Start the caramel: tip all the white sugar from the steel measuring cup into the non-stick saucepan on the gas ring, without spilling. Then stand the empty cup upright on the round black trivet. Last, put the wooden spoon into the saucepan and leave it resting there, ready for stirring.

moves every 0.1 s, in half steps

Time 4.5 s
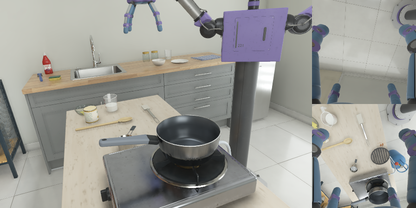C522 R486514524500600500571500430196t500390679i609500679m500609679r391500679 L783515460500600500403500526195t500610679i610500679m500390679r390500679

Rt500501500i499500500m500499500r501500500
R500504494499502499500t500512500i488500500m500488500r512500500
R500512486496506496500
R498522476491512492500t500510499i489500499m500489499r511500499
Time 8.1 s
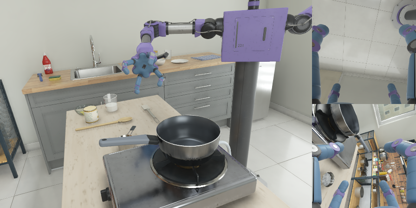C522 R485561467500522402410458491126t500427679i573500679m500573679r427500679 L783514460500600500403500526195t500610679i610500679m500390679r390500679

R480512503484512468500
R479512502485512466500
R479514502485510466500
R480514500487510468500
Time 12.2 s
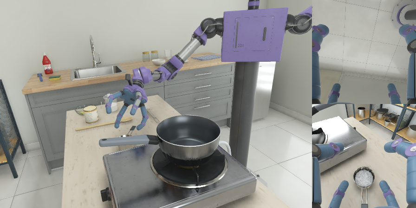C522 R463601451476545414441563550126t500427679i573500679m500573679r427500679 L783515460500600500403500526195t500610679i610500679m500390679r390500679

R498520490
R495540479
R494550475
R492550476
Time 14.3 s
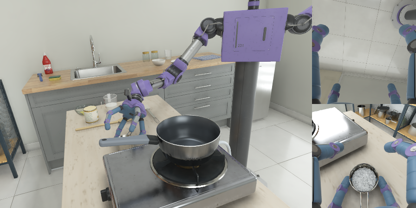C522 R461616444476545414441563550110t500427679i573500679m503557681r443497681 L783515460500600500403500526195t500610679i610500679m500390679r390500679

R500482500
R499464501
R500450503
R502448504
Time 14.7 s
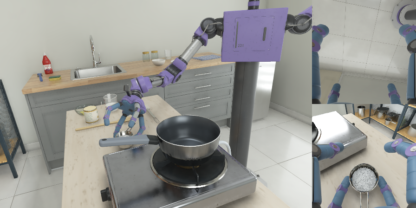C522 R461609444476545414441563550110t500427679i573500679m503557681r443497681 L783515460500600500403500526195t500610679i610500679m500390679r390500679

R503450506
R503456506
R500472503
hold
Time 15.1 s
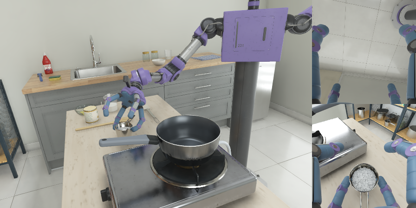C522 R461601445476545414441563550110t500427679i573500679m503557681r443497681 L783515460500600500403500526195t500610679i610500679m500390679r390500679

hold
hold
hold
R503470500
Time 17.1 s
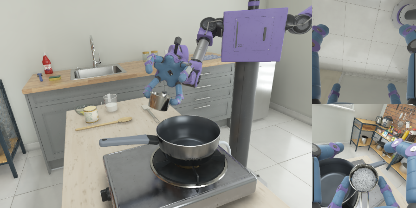C522 R505556412473521406419548534110t500427679i573500679m503557681r443497681 L783515460500600500403500526195t500610679i610500679m500390679r390500679

R560514455504494534500
R556518459506494534500
R552518461506492534500
R547520465508492535500
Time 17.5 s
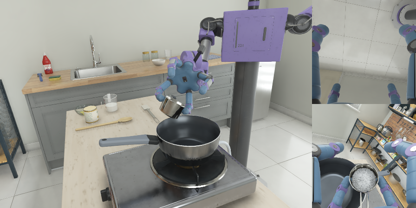C522 R517559402473518405408524531110t500427679i573500679m503557681r443497681 L783515460500600500403500526195t500610679i610500679m500390679r390500679

R540518469508494535500
R526510481509494537500
R508504494512492539500
R499500501512492542500
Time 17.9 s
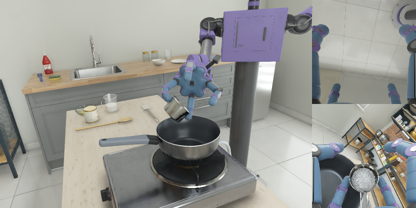C522 R522562398473517405404496527110t500427679i573500679m503557681r443496681 L783515460500600500403500526195t500610679i610500679m500390679r390500679

R499500501512492542500
R500500500512492542500
R500498500512492542500
R500498500512492542500
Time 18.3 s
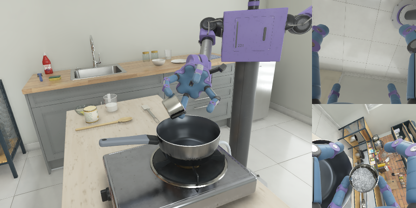C522 R522562398473517405409463520110t500427679i573500679m503557681r443496681 L783514460500600500403500526195t500610679i610500679m500390679r390500679

R500498500512492542500
R500500500512492542500
R500500500512492542500
R500500500512494542500
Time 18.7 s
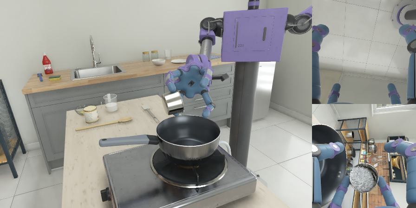C522 R522562398473517405427432509110t500427679i573500679m503556681r443496681 L783515460500600500403500526195t500610679i610500679m500390679r390500679

R500498500512494542500
R500500500514492541500
R500500500514492541500
R500500500512492542500
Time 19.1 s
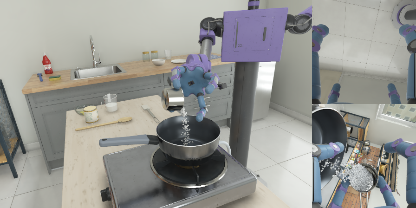C522 R522562398473518405447415499109t500427679i573500679m503556681r443496681 L783515460500600500403500526195t500610679i610500679m500390679r390500679

R501498501512492542500
R500500500512492542500
R500500500512492542500
R500500500512492542500
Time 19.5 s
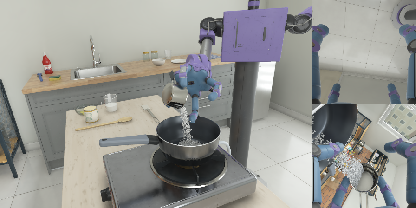C522 R522562398473517405481403488109t500427679i573500679m503556681r444496681 L783515460500600500403500526195t500610679i610500679m500390679r390500679

R500498500512492542500
R500500500512494542500
R500500500512494542500
R500500500512492542500
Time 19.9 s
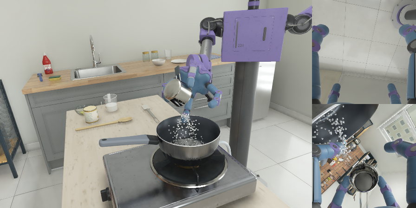C522 R522562398472517405513403478109t500427679i573500679m503556681r444496681 L783515460500600500403500526195t500610679i610500679m500390679r390500679

R500498500512492542500
R500500500512494537500
R500500500509494531500
R500500500506496523500
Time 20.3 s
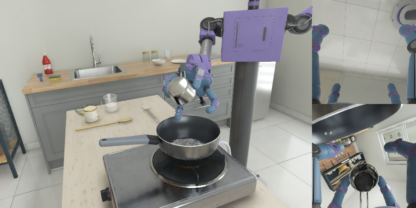C522 R522562398472517405536411473109t500427679i573500679m503556681r444496681 L783515460500600500403500526195t500610679i610500679m500390679r390500679

R500500500505498515500
R501500501503498508500
hold
hold
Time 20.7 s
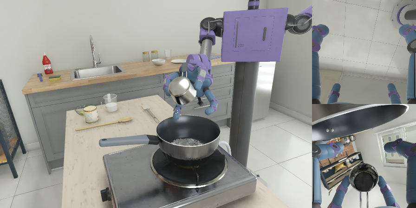C522 R522562398473518405543415471109t500427679i573500679m503556681r444496681 L783514460500600500403500526195t500610679i610500679m500390679r390500679

hold
hold
hold
hold
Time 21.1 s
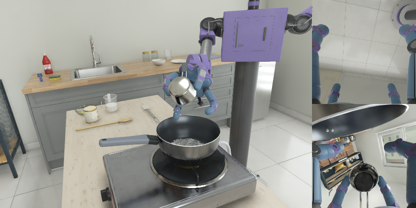C522 R522562398473518405543414472109t500427679i573500679m503556681r444496681 L783515460500600500403500526195t500610679i610500679m500390679r390500679

hold
hold
hold
R500500500497502489500
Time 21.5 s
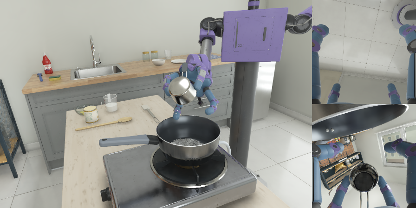C522 R522562398473518405542414472109t500427679i573500679m503556681r444496681 L783515460500600500403500526195t500610679i610500679m500390679r390500679

R500500500492506473500
R500500500486508459500
R500498500483510448500
R500500500483510440500
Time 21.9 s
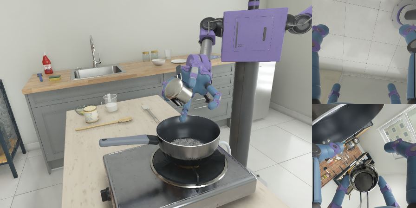C522 R522562398472517405510403479109t500427679i573500679m503556681r444496681 L783515460500600500403500526195t500610679i610500679m500390679r390500679

R500500500480512434500
R500500500480512431500
R500500500479512430500
R500498500479514430500
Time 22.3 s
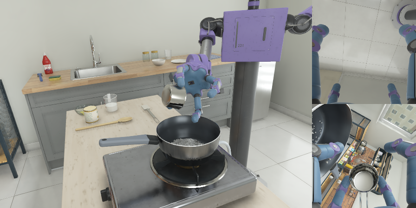C522 R522562398473517405459409495109t500427679i573500679m503556681r444496681 L783515460500600500403500526195t500610679i610500679m500390679r390500679

R500500500480514431500
R500500500479512433500
R500500500479512433500
R500500500482512438500
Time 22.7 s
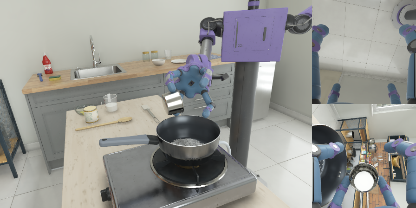C522 R522562398473517405420441512109t500427679i573500679m503556681r444496681 L783514460500600500403500526195t500610679i610500679m500390679r390500679

R502498504485510447500
R501490525488508455500
R501484548489506462500
R501480562491504466500
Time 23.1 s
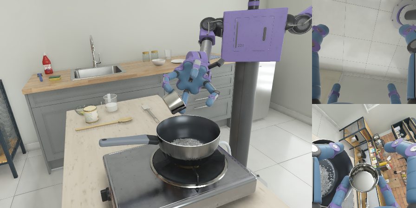C522 R523559405473518405407471521109t500427679i573500679m503556681r444496681 L783515460500600500403500526195t500610679i610500679m500390679r390500679

R501484565492504468500
R501486565494502466500
R503488566495502465500
R503492569498500465500
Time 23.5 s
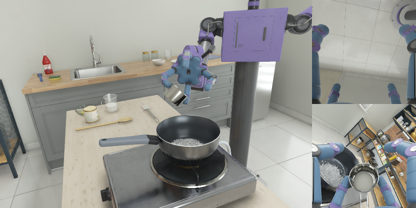C522 R523556419476520405403498524109t500427679i573500679m503556681r444496681 L783515460500600500403500526195t500610679i610500679m500390679r390500679

R501494571499500466500
R500498572501500465500
R500504575501498465500
R500508575503496465500
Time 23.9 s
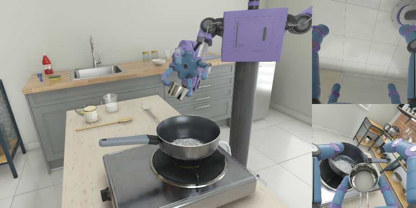C522 R524557435482525405406523524109t500427679i573500679m503556681r444496681 L783515460500600500403500526195t500610679i610500679m500390679r390500679

R500514575506496465500
R502520576508496466500
R500528578509494467500
R500534575512494470500
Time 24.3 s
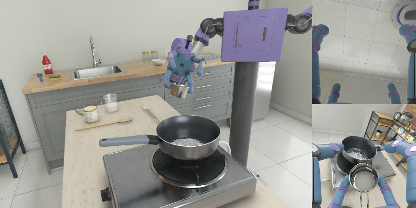C522 R524562451492534406414545524109t500427679i573500679m503556681r444496681 L783515460500600500403500526195t500610679i610500679m500390679r390500679

R500540569514494471500
R501550565515492473500
R500560564515492476500
R498570559514492480500
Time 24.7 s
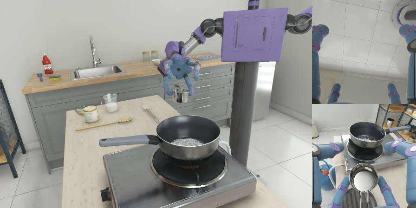C522 R525573465502543410423558526109t500427679i573500679m503556681r444496681 L783514460500600500403500526195t500610679i610500679m500390679r390500679

R500582552512494484500
R501592545511494488500
R501598537
R499598527504498498500
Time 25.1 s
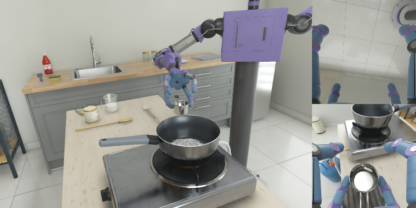C522 R525590473508547412426562527109t500427679i573500679m503556681r444496681 L783515460500600500403500526195t500610679i610500679m500390679r390500679

R499590516503498500500
R499576510
R500560506
R500546503
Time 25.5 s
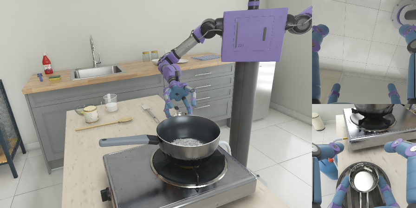C522 R525608476509548413426561527109t500427679i573500679m503556681r444496681 L783514460500600500403500526195t500610679i610500679m500390679r390500679

R500534500
R500524500
R500510500501500499500
R500502500
